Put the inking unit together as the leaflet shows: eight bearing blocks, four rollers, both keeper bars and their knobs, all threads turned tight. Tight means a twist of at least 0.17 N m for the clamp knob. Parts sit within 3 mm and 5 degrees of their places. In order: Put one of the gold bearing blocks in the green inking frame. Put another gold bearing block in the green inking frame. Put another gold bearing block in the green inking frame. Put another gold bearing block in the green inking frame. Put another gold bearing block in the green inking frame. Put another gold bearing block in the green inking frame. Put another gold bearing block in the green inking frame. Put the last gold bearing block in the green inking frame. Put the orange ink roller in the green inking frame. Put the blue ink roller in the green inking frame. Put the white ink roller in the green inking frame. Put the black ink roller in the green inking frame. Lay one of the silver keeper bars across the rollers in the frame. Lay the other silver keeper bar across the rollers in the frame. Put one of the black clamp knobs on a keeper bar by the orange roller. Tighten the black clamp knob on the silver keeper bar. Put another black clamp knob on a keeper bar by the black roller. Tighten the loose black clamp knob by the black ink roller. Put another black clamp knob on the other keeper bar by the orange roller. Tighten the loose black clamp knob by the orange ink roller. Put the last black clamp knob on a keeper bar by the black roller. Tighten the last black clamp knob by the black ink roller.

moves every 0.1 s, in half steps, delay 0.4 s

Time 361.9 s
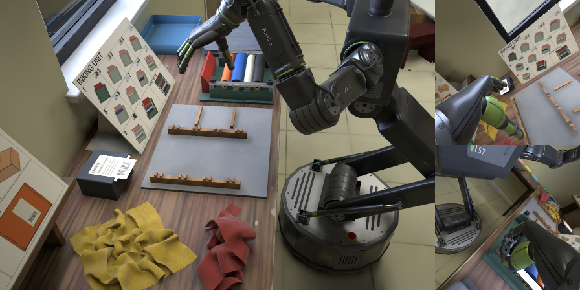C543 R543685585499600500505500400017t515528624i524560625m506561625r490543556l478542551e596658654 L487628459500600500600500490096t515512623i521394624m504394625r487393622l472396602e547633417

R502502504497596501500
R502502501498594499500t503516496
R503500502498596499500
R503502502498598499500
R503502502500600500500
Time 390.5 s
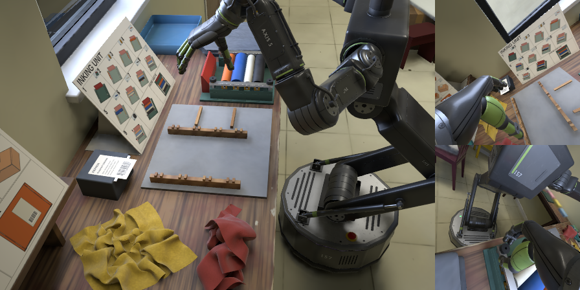C543 R542686586498600499561501420031t515524624i524569625m507570625r490541566l478539559e584641648 L487628459500600500600500490096t515512623i521394624m504394625r487393622l472396602e547633417

R503498499500504500500
R503498499500506500500m500495500
R502498501500508500500t500504500i500496500m500494500
R502498501500522500500t500504500m500495500
R503500502500550500500t500501500i500496500m500494500
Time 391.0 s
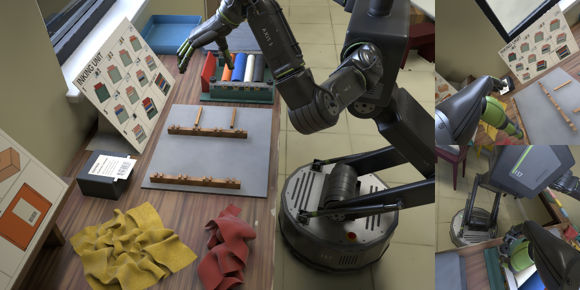C543 R542686586498600500560501420027t515526624i524568625m507568626r490541566l478539559e584641648 L487628459500600500600500490096t515512623i521394624m504394625r487393622l472396602e547633417

R503500502500574500500t500503499i499500500m499498499e560498537
R503498502497590501500t502510497i499497499m499496497r500500498l501501498
R503498502497598501500t503517495i499495498m499493496r500500497e576482532
R504500500497600501500t503517495i499493498l501500497
R503498499497596501500i499493498m500492497r500500497l500500498
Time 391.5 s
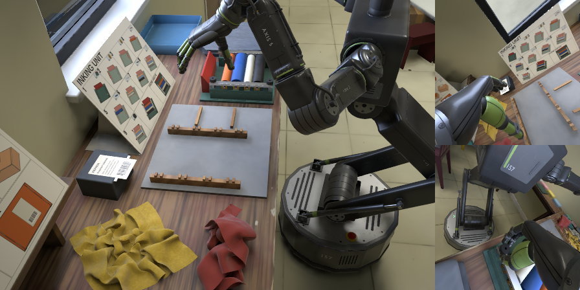C543 R542686586498600500536501407019t514528625i524563625m507563626r490541566l478539559e592641653 L487628459500600500600500490096t515512623i521394624m504394625r487393622l472396602e547633417

R503496499497586501500r500500497l500500498e548464509
R504498498497578501500l500500498
R504498498500576500500r500500497l501501498
R501498498500578500500e503466495
R501498498500578500500r500501497l500501498
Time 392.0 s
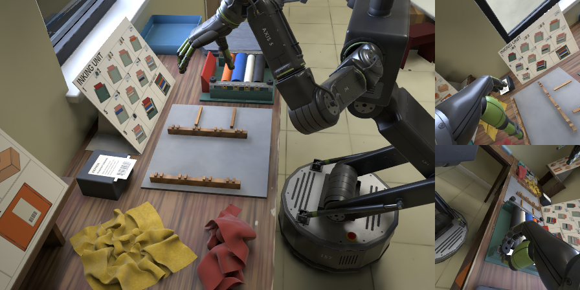C543 R542686586499600500452500413016t514531624i524563625m506562625r490541562l479539556e609635659 L487628459500600500600500490096t515512623i521394624m504394625r487393622l472396602e547633417

R502496497499580502500e469468482
R502498497499582502500
R501498498500588500500t504516495r499501498l500501498e429460459
R501498498500596500500
R499498497500600500500e404454431
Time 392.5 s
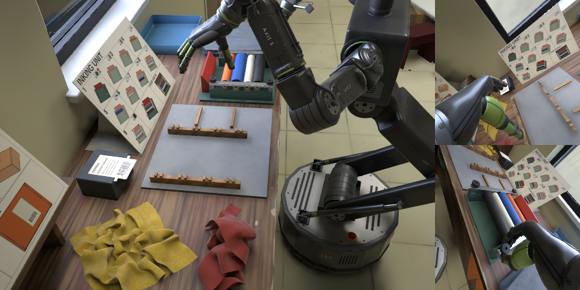C543 R543686586500600500406500466016t514531624i524563625m506562625r490541558l479541553e608626657 L487628459500600500600500490096t515512623i521394624m504394625r487393622l472396602e547633417

R499498497500600500500
R498496499500600500500e415470419
R498496499500600500500
R498498499501598498500e445468420
R498498499501596498500e464446414
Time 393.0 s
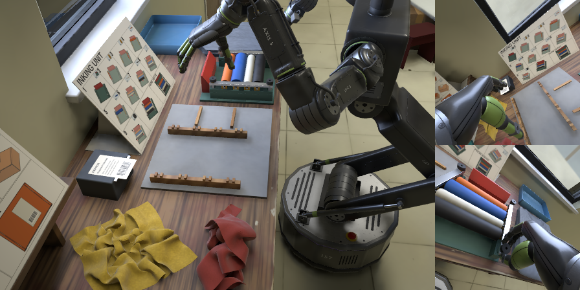C543 R543686586499600499408500540016t514531624i524563625m506562625r490542556l478542551e592618646 L487628459500600500600500490096t515512623i521394624m504394625r487393622l472396602e547633417

R500496500502568501500
Re492484474
R499498502500506500500
hold
Rt504513496m500492497r500501500
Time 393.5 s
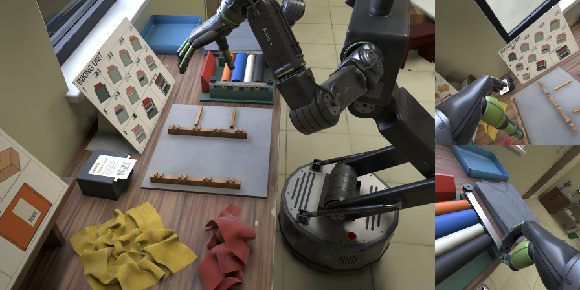C543 R543686585499600499482500598016t514531624i524563625m506563625r490542556l478542551e575608623 L487628459500600500600500490096t515512623i521394624m504394625r487393622l472396602e547633417

R497496501500496500500t502506499i499497499m500497499
R497496501500490500500t500499500i500501500m500501500r500499500
R498496499500462500500t500497500i500503500m500503500r500499500
R500498500500430500500t500496500i500505500m500505500
R502498501500406500500t501494500i500506500m500506500r500500503l500499503e549502556
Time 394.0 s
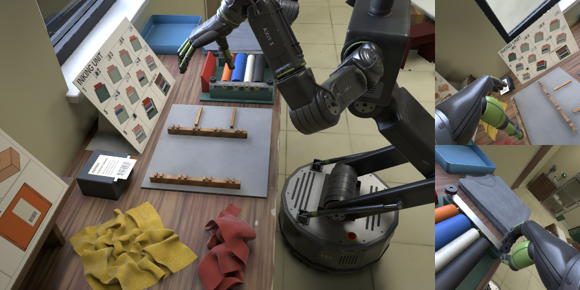C543 R543686585499600500488500599017t514531624i524563625m506563625r490542556l478542551e574607623 L487628459500600500600500490096t515512623i521394624m504394625r487393622l472396602e547632417

R503498502502394501500t501496500i500504500m500506499r500499504
R503498502502390501500m500503499r500499507l501498506e576522584
R503498502500390500500m500501500
R503498502499396502500m500499500r500500503l500500503e595542580
R503500502501400503500r500500502l500500502e590538564
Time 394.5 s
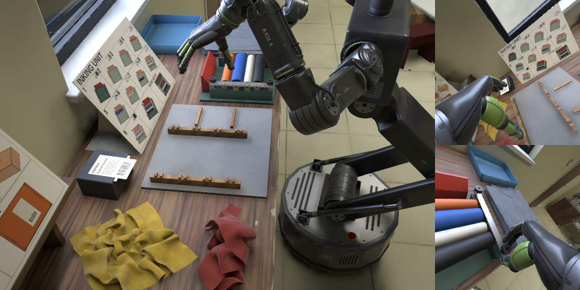C543 R542686585500600499444500583026t514526624i524568625m506568625r490541556l478541551e580607630 L487628459500600500600500490096t515512623i521394624m504394625r487393622l472396602e547633417

R503498502501408503500m500499500r500500502l500500502e575526541
R502498501500420500500r500500502
R501500503498428499500r500500502
R501500503498430499500
R498498503499430502500e510544519
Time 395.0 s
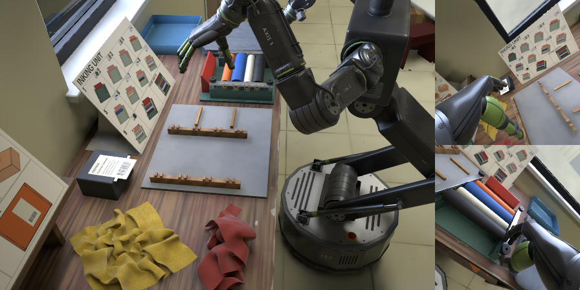C543 R543686585499600501400499491031t515524624i524570625m506570625r490540564l478540558e606617652 L487628459500600500600500490096t515512623i521394624m504394625r487393622l472396602e547633417

R499498502499430502500e493562519
R501500503502428501500e481574517
R501498503502418501500e462578506
R501500503502406501500
R501500503500398500500
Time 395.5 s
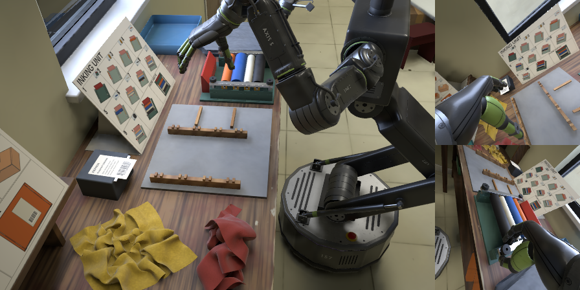C543 R543686585499600500424499436030t515524624i524570625m506570625r490540566l478540559e611623656 L487628459500600500600500490096t515512623i521394624m504394625r487393622l472396602e547633417

R502498501500392500500
R502498501502390501500
R500498500502394501500
R500500500502430501500
R502500501502472501500
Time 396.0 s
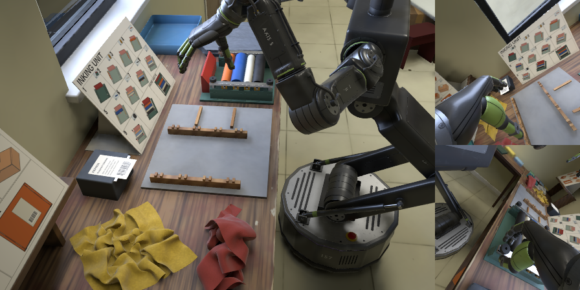C543 R543686586499600500502500400030t515524624i524570625m506570625r490540566l478540559e596641655 L487628459500600500600500490096t515512623i521394624m504394625r487393622l472396602e547633417

hold
hold
hold
hold
R502498501500502500500t500504500i500496500m500496500
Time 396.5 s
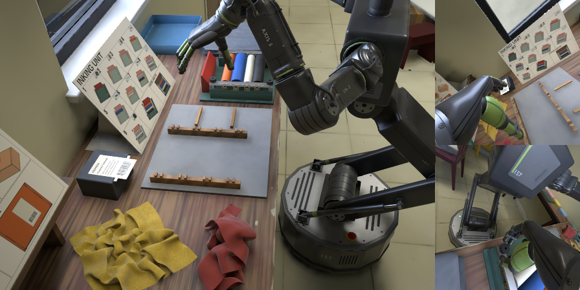C543 R542686585498600499560500420030t515524624i524570625m506570625r490540566l478540559e584643648 L487628459500600500600500490096t515512623i521394624m504394625r487393622l472396602e547633417

R503498502500504500500e505492503
R503498502500506500500m500496500
R503498499500514500500t500503500i500496500m500496500
R503500499500540500500m500496500
R503500502500566500500t500503500i500496500m500496500
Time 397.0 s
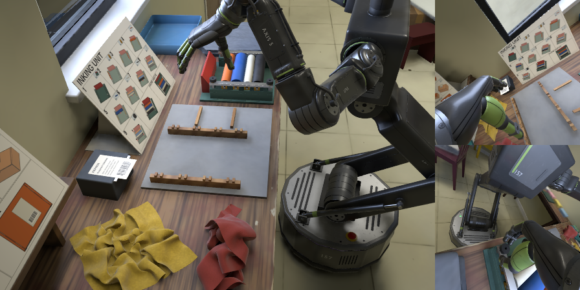C543 R542686586498600499560500420027t515526624i524568625m506568625r490540566l478540559e584642648 L487628459500600500600500490096t515512623i521394624m504394625r487393622l472396602e547633417

R503498502500584500500t501498500i500501500m500495500e567488536
R503498502497594501500t501502500i499500500m500499500
R502498501497598501500t502508498i499497499m500496498r500500498l500500499
R502498501497598501500t502515496i499493498m500494496r500500497l501500497
R503498499499592502500t502517495i499492498m500492496e555464513
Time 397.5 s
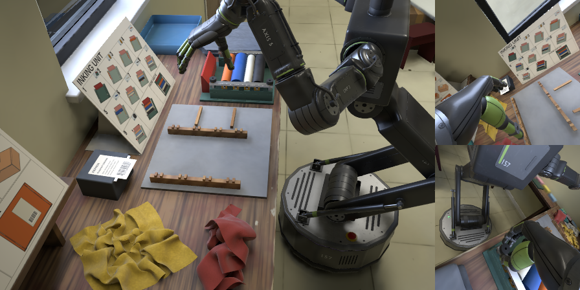C543 R542686586499600500527501404020t514528624i524563625m506563625r490540566l478540559e594641654 L487628459500600500600500490096t515512623i521394624m504394625r487393622l472396602e547633417

R503498499499584502500m499492497r500500497
R503496499497580501500i499493498r500500497l500500498
R503496499497578501500t504516496l500500498e511470497
R501498498500576500500r500500497l500500498e489458487
R501498498500580500500l500501498
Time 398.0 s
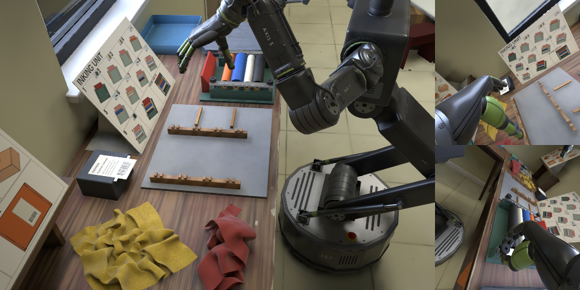C543 R542686586499600500450500413017t514530624i524562625m507562625r490540563l479540557e608637659 L487628459500600500600500490096t515512623i521394624m504394625r487393622l472396602e547633417

R501498498500584500500r500501497l500501498
R501498498500590500500
R501498498500596500500r500501498l500501498e413456447
R501498498500598500500
R500496500503600499500
